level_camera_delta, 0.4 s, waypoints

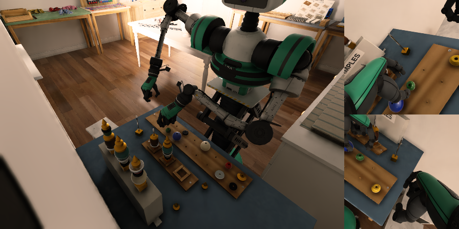R -110 626 854, 17 98 -13, -63 1 -78, 26, tips 16 18 106, 16 76 108, 7 43 74, -10 40 66, -21 39 60. L -18 630 658, 0 100 1, 95 0 31, 39, tips 15 -20 125, 24 -73 126, 6 -74 125, -10 -40 66, -21 -39 59. Base. Camera 702, 0 66 76, 100 -1 0

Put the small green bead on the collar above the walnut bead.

R500500500t500500500i500500500m500500500r500500500l500500500 L499530496501499500499t500498500i500501500m500501500r500500500l500500500 B500500500
